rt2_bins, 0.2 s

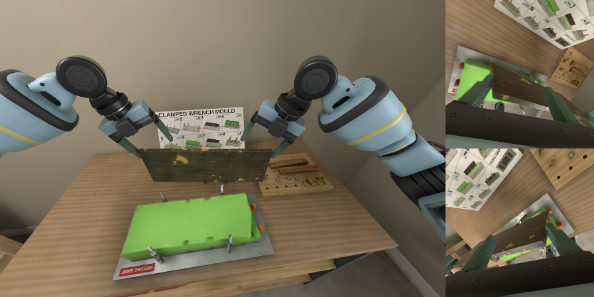R 496 -106 308, 13 35 -93, -31 -87 -37, 92. L 495 204 308, 13 -32 -94, 31 -89 35, 92. Base. Head 0 40. Camera 154 0 582, 77 0 -64, 0 -100 0

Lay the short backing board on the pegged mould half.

0 128 128 128 128 128 128 46 128 128 128 128 128 128 45 124 128 132 128 128
